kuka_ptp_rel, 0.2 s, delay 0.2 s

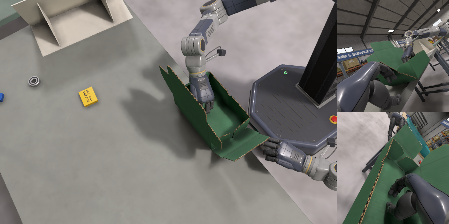R joints 20 73 -54 66 78 -79 -46, 602 -44 817, 18 -1 -98, 20 98 3, 17, tips 15 32 123, 23 63 124, 6 66 125, -10 41 65, -21 40 59. L joints 58 42 -43 80 111 -74 -64, 538 216 839, 34 -70 -63, -36 52 -77, 37, tips 15 -21 125, 24 -73 126, 6 -73 125, -10 -40 66, -21 -39 60. Torso joints 369. Base. Camera 978 465 1989, -20 -42 -88, -83 56 -8

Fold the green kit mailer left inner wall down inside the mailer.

R: PTP_REL {A1 0.02, A2 -0.04, A3 0.01, A4 -0.03, A5 0.01, A6 0.02, A7 -0.07}
R: GRIP(23.0)
L: PTP_REL {A1 -2.88, A2 3.72, A3 0.50, A4 -1.30, A5 0.94, A6 -0.91, A7 0.35}
L: GRIP(37.4)
